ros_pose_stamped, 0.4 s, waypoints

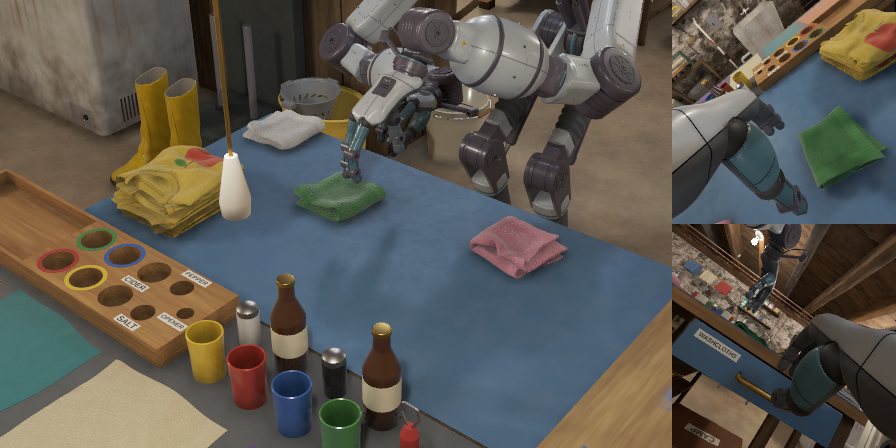R 703 3 769, 81 0 -58, 58 7 81, 31, tips 21 32 153, 30 84 155, 6 84 155. L 984 177 917, 0 1 -100, -100 8 0, 110, tips 21 7 153, 30 -123 155, 6 -123 154. Base. Camera 2213 1158 1805, -63 -55 -55, -65 76 -3
right_pose: {position: {x: 0.7034, y: 0.0031, z: 0.7690}, orientation: {x: 0.607, y: 0.649, z: 0.314, w: 0.333}}
right_gripper: {position: 0.0310}
right_thumb: {thumb_x: 0.0213, thumb_y: 0.0324, thumb_z: 0.1531}
right_index: {index_x: 0.0298, index_y: 0.0838, index_z: 0.1547}
right_middle: {middle_x: 0.0056, middle_y: 0.0840, middle_z: 0.1545}
left_pose: {position: {x: 0.9845, y: 0.1775, z: 0.9174}, orientation: {x: -0.678, y: 0.735, z: 0.003, w: 0.002}}
left_gripper: {position: 0.1103}
left_thumb: {thumb_x: 0.0211, thumb_y: 0.0075, thumb_z: 0.1530}
left_index: {index_x: 0.0300, index_y: -0.1232, index_z: 0.1547}
left_middle: {middle_x: 0.0059, middle_y: -0.1233, middle_z: 0.1544}
base: {forward: 0.0000, left: 0.0000, turn_left: 0.000}

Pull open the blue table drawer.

right_pose: {position: {x: 0.7082, y: 0.0080, z: 0.7478}, orientation: {x: 0.616, y: 0.609, z: 0.349, w: 0.356}}
right_gripper: {position: 0.0313}
right_thumb: {thumb_x: 0.0214, thumb_y: 0.0324, thumb_z: 0.1531}
right_index: {index_x: 0.0297, index_y: 0.0839, index_z: 0.1547}
right_middle: {middle_x: 0.0056, middle_y: 0.0836, middle_z: 0.1545}
left_pose: {position: {x: 0.9846, y: 0.1775, z: 0.9173}, orientation: {x: -0.678, y: 0.735, z: 0.003, w: 0.002}}
left_thumb: {thumb_x: 0.0218, thumb_y: 0.0069, thumb_z: 0.1537}
left_index: {index_x: 0.0299, index_y: -0.1224, index_z: 0.1547}
left_middle: {middle_x: 0.0059, middle_y: -0.1230, middle_z: 0.1543}
base: {forward: 0.0001, left: 0.0000, turn_left: 0.000}
